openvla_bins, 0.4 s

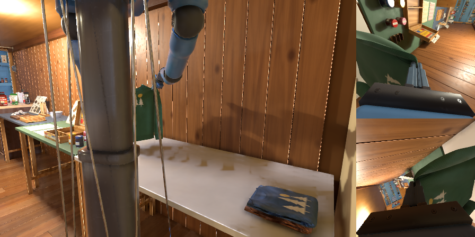R -190 -234 1531, -46 36 81, 26 93 -26, 3. L -435 -208 1379, -46 36 81, -26 -93 26, 3. Base. Camera 482, 0 -98 -17

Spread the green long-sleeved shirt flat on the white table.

138 144 115 123 129 126 4 137 144 115 123 128 125 4 128 128 128
